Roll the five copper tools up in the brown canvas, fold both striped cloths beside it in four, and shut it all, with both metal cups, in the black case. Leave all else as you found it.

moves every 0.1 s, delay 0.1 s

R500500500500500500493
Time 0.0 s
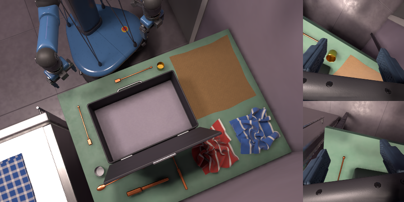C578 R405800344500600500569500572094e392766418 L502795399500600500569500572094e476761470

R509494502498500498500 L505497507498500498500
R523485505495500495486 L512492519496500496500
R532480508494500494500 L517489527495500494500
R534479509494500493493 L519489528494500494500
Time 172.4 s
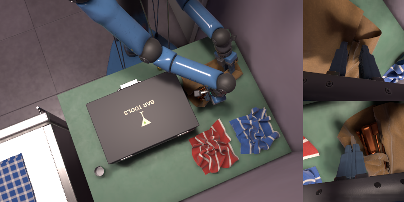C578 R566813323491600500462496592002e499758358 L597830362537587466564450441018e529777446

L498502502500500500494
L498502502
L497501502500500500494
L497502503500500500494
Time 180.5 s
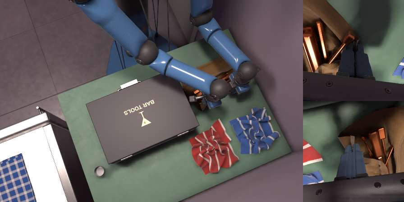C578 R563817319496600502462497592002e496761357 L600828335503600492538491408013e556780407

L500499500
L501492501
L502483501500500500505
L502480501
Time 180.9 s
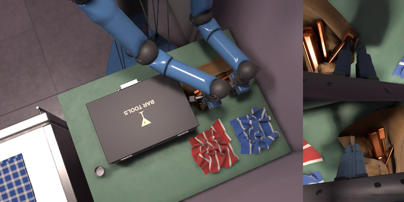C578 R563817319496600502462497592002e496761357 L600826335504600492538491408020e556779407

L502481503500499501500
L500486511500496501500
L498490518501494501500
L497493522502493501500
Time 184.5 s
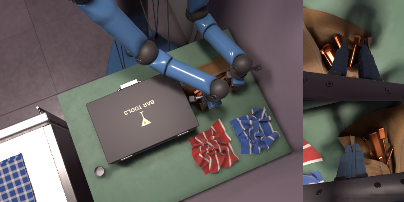C578 R563817319496600502462497592002e496761357 L599826344511599497503496400023e552781413

L500500500500500500494
L500499500
hold
hold
L500500500500500500496
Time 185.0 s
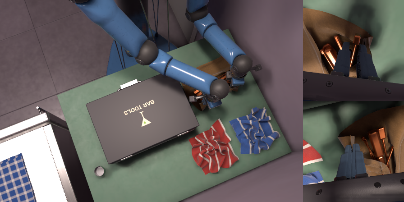C578 R563817319496600502462497592002e496761357 L599826344511599496503496400017e551781413

hold
L500500500500500500495
hold
L500499500500500500494
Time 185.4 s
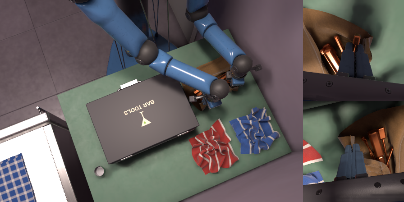C578 R563817319496600502462497592002e496761357 L599826344511599497503496400006e552781413

hold
hold
hold
R496500506499500502500 L499499499500501500500
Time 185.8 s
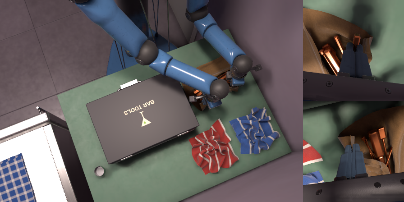C578 R563817319496600502462497592002e496761357 L599826344511599497503496400005e552781413

R492500511497500503500 L499499498500502500500
R491500513497500504500 L500499497500502500500
R491500514497500504500 L500499497500502499500
R491501513497500504500 L500499497500502499500
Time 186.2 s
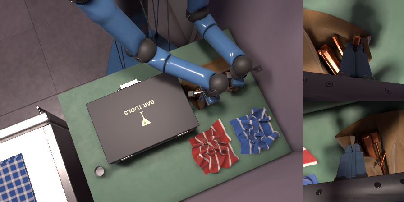C578 R560817324491600497462499592002e493764361 L599826343511599496500496400005e552781413

R491501513497500504500 L499498497500503500500
R491500513497500504500 L499498496
R491501513497500503500 L500499496500502499500
R491503513497500503500 L500499497500502499500
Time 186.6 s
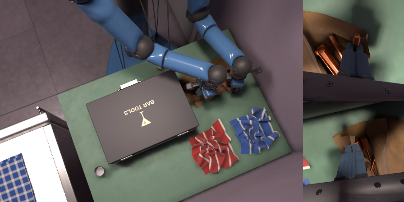C578 R556818330485599492462501592002e491767365 L599825342512599496496497400005e552781412

R491504512498500502500 L499498498499502500500
R492505511499500502500 L499498498499502499500
R492504511499500502500 L500498498500502499500
R492505511498500502500 L500498498
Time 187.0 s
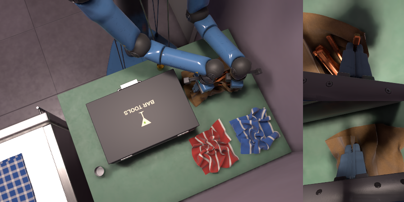C578 R552819335482598490462503592002e488769369 L599824341513599495493496400005e552781412

R492505511498500502500 L499499498500502500500
R492505511498500502500 L499499498500502499500
R492505512 L499498498500502499500
R492505512499500501500 L500498498500502499500
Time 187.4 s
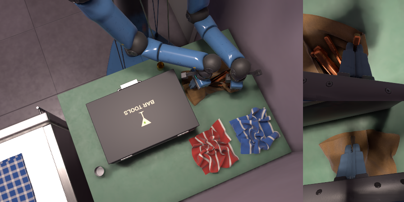C578 R549822340480597487462504592002e484772372 L599824340514599495490496401005e552781411

R492505511498500502500 L500499498
R495507507 L500499498
R497509504
R497510503
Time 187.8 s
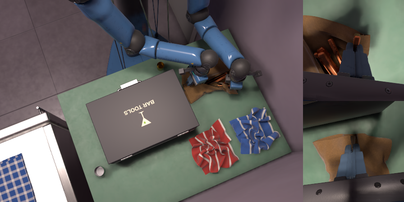C578 R546825344478596485462506592002e482773374 L599824339515599495489497401005e552780411

R497510503 L499500499
R498510503
R497513503
R496517503 L500501499
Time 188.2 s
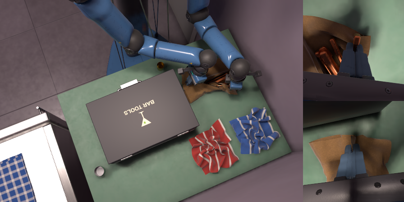C578 R546827345479597484462507592002e481773375 L599823339516599495488496401005e552780411

R495520502 L500501498
R495521501 L499499498500500500500
hold
hold
